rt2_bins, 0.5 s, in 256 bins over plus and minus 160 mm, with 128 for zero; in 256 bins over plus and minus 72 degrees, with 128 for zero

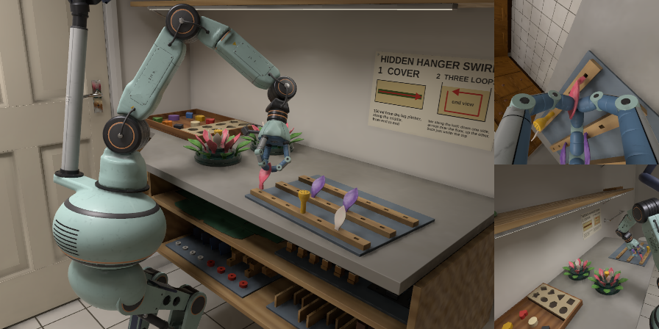R 118 -423 81, -51 -18 -84, 86 -21 -47, 3, tips 0 -12 133, 7 5 132, -7 5 132. Base. Camera -883 -1067 499, 77 55 -32, 59 -81 2

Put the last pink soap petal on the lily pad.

0 136 134 147 128 128 129 255 128 128 128 128 128 128 128 128 128 128 128 128
